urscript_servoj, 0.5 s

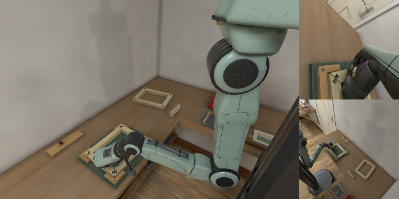R joints -32 -15 123 -5 -62 -27, 446 203 38, 34 -20 -92, 62 78 6, 7, tips 23 37 129, 24 72 131, 8 53 82, -13 49 73. Torso joints 728. Base. Camera -26 414 720, 57 -62 -54, -73 -68 1
servoj([-0.5563, -0.2669, 2.1488, -0.0822, -1.0838, -0.4656])
rq_move(241)
set_thumb([0.023, 0.037, 0.129])
set_index([0.024, 0.072, 0.131])
set_middle([0.008, 0.053, 0.082])
set_ring([-0.013, 0.049, 0.073])
set_torso([0.728])
set_base([0.000, 0.000, 0.0000])

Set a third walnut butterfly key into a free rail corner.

rq_move(237)
set_thumb([0.023, 0.036, 0.129])
set_index([0.024, 0.073, 0.131])
set_base([0.000, 0.000, 0.0002])
